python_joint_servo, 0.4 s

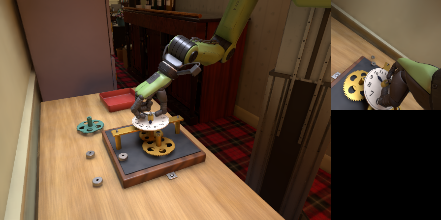R joints -9 21 113 -71 34, 439 -297 110, 3 -3 -100, 91 -41 3, 16, tips 17 25 107, 17 68 108, 7 43 74, -10 40 66. Torso joints 819. Base. Camera 848 127 430, -67 -59 -44, -67 75 1
arm.servo_j([-0.150, 0.374, 1.977, -1.232, 0.592])
arm.gripper.move(0.016)
arm.move_thumb(0.017, 0.025, 0.107)
arm.move_index(0.017, 0.068, 0.108)
arm.move_middle(0.007, 0.043, 0.074)
arm.move_ring(-0.010, 0.040, 0.066)
torso.move(0.819)
base.move(0.000, 0.000, 0.000)

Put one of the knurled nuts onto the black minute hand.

arm.servo_j([-0.135, 0.387, 2.032, -1.311, 0.611])
arm.move_middle(0.007, 0.044, 0.073)
arm.move_ring(-0.010, 0.040, 0.065)
